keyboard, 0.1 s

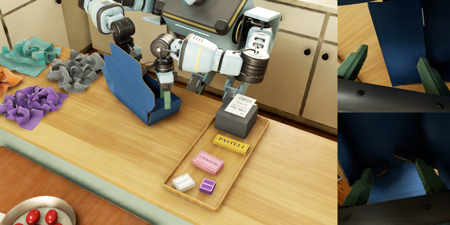R -166 911 1278, 5 99 -10, -78 -2 -62, 68. L -23 902 1125, 2 98 -19, -19 19 96, 81. Base. Camera 987, -1 65 76, 100 1 0

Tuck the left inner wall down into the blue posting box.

R> z2 L> d1 f2 s1 i2 q2 j1
